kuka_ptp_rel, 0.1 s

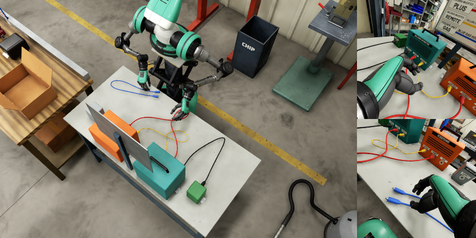R joints 33 32 -62 135 18 -79 61, 324 56 72, -5 28 -96, 93 37 6, 24, tips 15 27 124, 24 66 126, 6 66 125, -10 40 66, -22 39 60. L joints -36 49 41 137 32 -51 102, 447 401 195, 71 -41 -57, -51 -86 -1, 28, tips 15 -26 124, 24 -69 125, 6 -68 125, -10 -40 66, -22 -39 59. Torso joints 290. Base. Camera 1189 1076 1936, -37 -32 -87, -63 77 -1

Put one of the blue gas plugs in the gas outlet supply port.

R: PTP_REL {A1 0.00, A2 -0.65, A3 -0.26, A4 -0.42, A5 0.02, A6 -0.40, A7 -0.35}
R: GRIP(24.5)
L: PTP_REL {A1 0.00, A2 -0.01, A3 -0.17, A4 -0.12, A5 -0.11, A6 0.13, A7 0.01}
L: GRIP(27.9)
